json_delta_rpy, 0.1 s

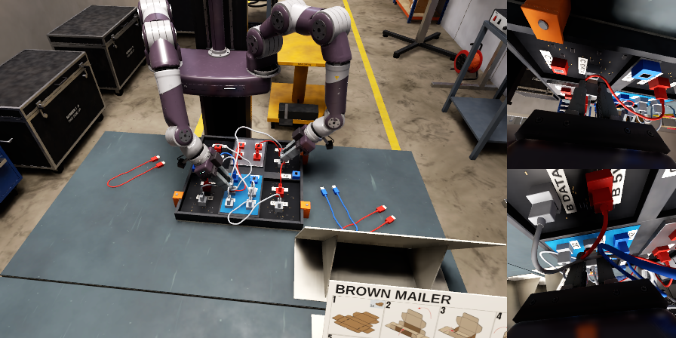R 483 101 95, 1 57 -82, -100 1 0, 23. L 316 289 85, -1 -64 -77, 100 -2 0, 23. Base. Camera 1186 245 837, -72 -6 -69, -8 100 0

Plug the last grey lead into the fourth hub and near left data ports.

{"right": {"position": {"x": -0.1, "y": 0.1, "z": -1.9}, "grip": 0.14}, "left": {"position": {"x": 0.0, "y": -0.1, "z": -1.5}, "grip": 0.00}}
